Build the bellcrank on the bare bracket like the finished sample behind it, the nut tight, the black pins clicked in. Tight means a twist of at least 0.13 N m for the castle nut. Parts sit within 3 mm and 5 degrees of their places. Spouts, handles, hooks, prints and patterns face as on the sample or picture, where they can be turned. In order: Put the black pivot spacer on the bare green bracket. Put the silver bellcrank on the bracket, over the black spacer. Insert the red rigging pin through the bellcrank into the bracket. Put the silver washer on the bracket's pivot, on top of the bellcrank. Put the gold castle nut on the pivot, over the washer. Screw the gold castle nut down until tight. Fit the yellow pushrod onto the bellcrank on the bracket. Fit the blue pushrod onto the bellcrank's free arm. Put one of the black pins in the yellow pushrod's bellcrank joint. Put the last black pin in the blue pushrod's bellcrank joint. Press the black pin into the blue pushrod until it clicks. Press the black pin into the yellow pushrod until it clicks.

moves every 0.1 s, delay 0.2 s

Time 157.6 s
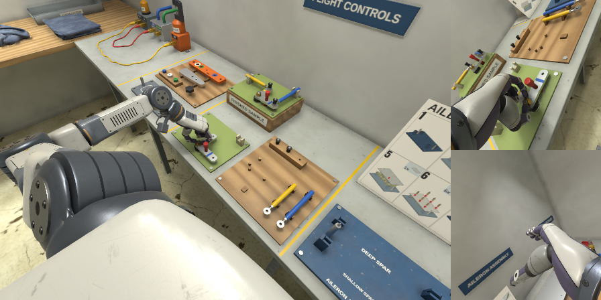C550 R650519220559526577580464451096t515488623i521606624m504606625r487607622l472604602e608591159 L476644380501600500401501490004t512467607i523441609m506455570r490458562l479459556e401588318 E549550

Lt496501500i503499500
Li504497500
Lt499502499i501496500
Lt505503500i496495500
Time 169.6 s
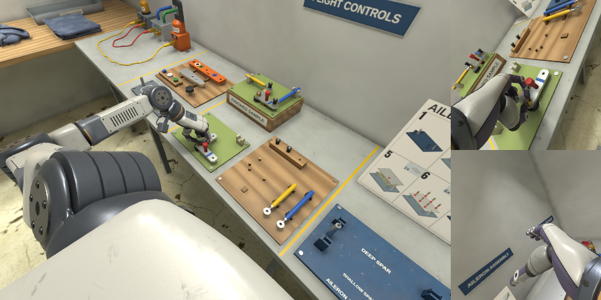C550 R650519220559526577580464451096t515488623i521606624m504606625r487607622l472604602e608591159 L476645380501600500401501490001t508466607i527443608m506455570r490458562l479459556e401588318 E549550

Lt508504500i492495500
Lt512503500i489496500
Li492499500
Lt506498499i497503499
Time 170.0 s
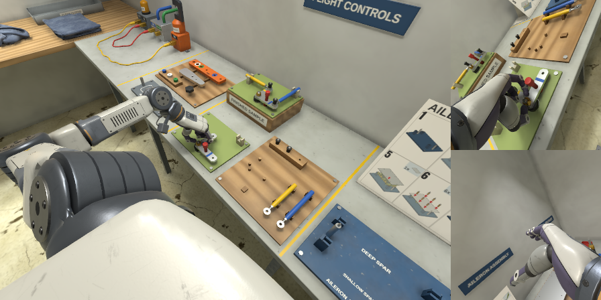C550 R650519220559526577580464451096t515488623i521606624m504606625r487607622l472604602e608591159 L476645380501600500401501490008t511469607i524437609m506455570r490458562l479459556e401589318 E549550

Lt502493498i500508497
Lt500490498i501511497
Lt498491497i501509497
Lt498491497
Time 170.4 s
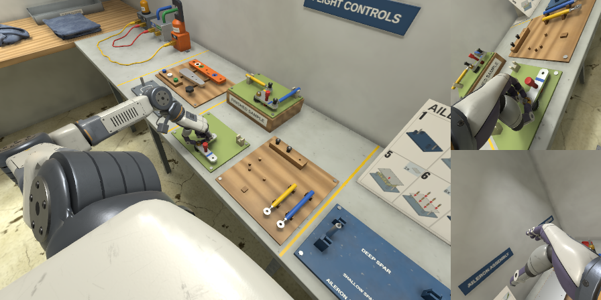C550 R650519220559526577580464451096t515488623i521606624m504606625r487607622l472604602e608591159 L476645380501600500401501490007t519469606i518439608m506455570r490458562l479459556e401589318 E549550

Li502509496
Lt497491496i503509495
Lt496490496
Li503510495
Lt497489496i502510496
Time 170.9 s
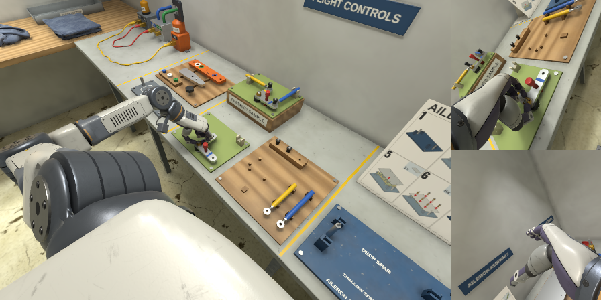C550 R650519220559526577580464451096t515488623i521606624m504606625r487607622l472604602e608591159 L476645380501600500401501490006t517468607i520440609m506455570r490458562l479459556e401588318 E549550

Li502510496
Lt500489496
Lt496498500i503501500
Lt495501499i504498500
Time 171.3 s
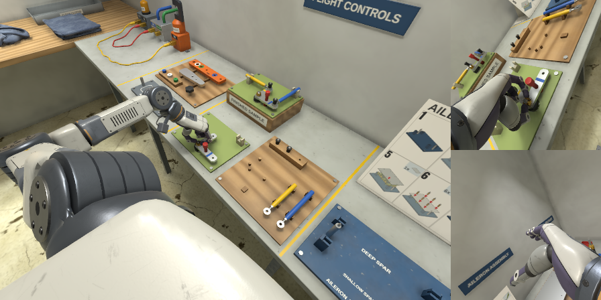C550 R650519220559526577580464451096t515488623i521606624m504606625r487607622l472604602e608591159 L476645380501600500401501490003t511467607i524442609m506455570r490458562l479459556e401588318 E549550

Li504497500
Lt501503500i500496500
Lt507503500i495495500
Lt511503500i490495500
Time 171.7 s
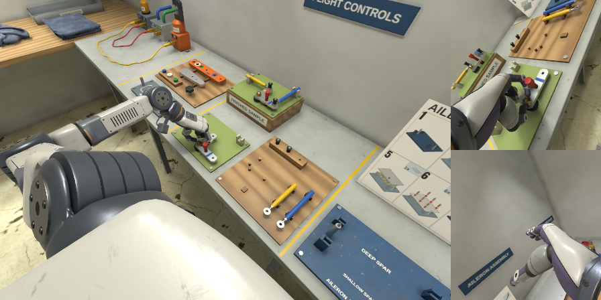C550 R650519220559526577580464451096t515488623i521606624m504606625r487607622l472604602e608591159 L476645380501600500401501490004t506467607i529441608m506455570r490458562l479459556e401589318 E549550

Lt511502500i490497500
Lt507499499i494501499
Lt503495498i499507498
Lt500491497i501511497
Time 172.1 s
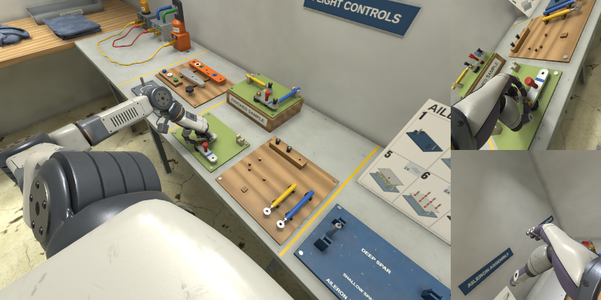C550 R650519220559526577580464451096t515488623i521606624m504606625r487607622l472604602e608591159 L476645380501600500401501490010t517470607i519436608m506455570r490458562l479459556e401589318 E549550

Lt498491498i501510497
Li501509497
Lt498491497i502509496
Lt498491496
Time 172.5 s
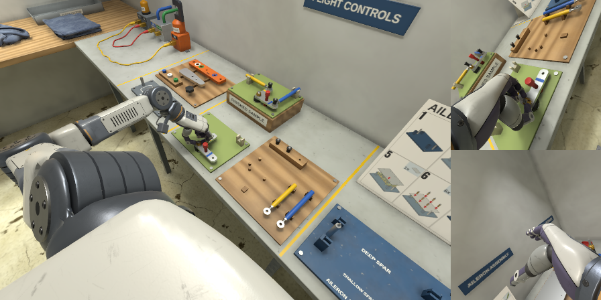C550 R650519220559526577580464451096t515488623i521606624m504606625r487607622l472604602e608591159 L476645380501600500401501490006t518469607i518440609m506455570r490458562l479459556e401589318 E549550

Lt497490496i504509495
Lt496490496i503510495
Lt496489496i503510495
Li501510496
Lt500489496
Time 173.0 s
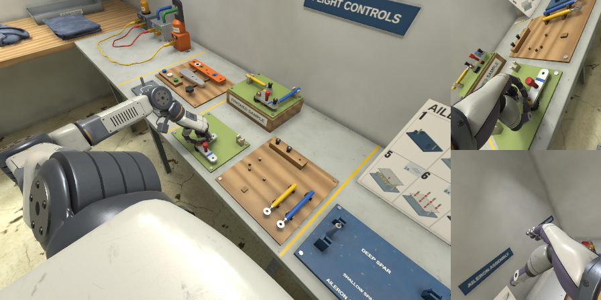C550 R650519220559526577580464451096t515488623i521606624m504606625r487607622l472604602e608591159 L476645380501600500401501490005t514468607i522440609m506455570r490458562l479459556e401588318 E549550

Lt497498500i502502500
Lt496500499i503499500
Lt496501499i504497500
Lt499502499i502496500
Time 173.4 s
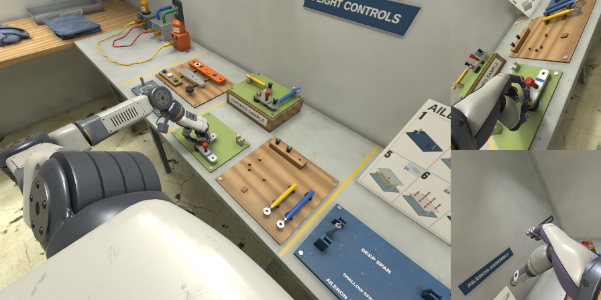C550 R650519220559526577580464451096t515488623i521606624m504606625r487607622l472604602e608591159 L476645380501600500401501490002t510466608i526443608m506455570r490458562l479459556e401589318 E549550

Lt504503500i497495500
L500500500t509503500i491495500
Lt511503500i489496500
Lt509501500i493500500
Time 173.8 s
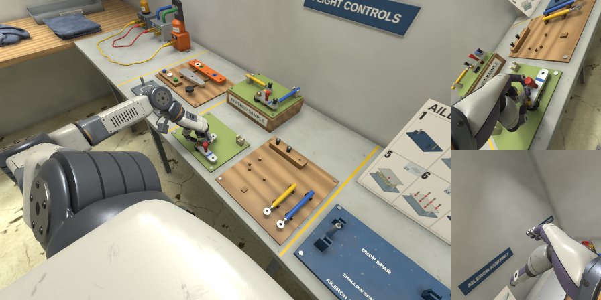C550 R650519220559526577580464451096t515488623i521606624m504606625r487607622l472604602e608591159 L476645380501600500401501490006t507468607i528439608m506455570r490458562l479459556e401589318 E549550

Lt504497499i497505499
Lt502493498i501510498
Lt500490497i501511497
Lt499491498
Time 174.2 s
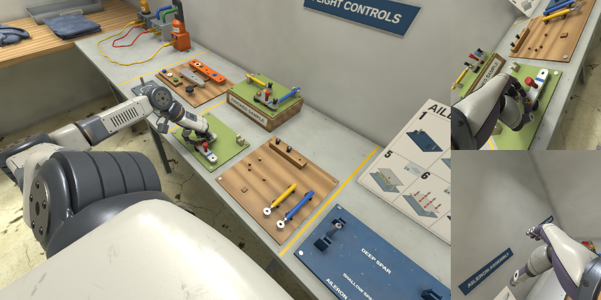C550 R650519220559526577580464451096t515488623i521606624m504606625r487607622l472604602e608591159 L476645380501600500401501490008t519470607i518437608m506455570r490458562l479459556e401589318 E549550

Lt498491497
Li502509495
Lt498491496
Lt497491496i503509495
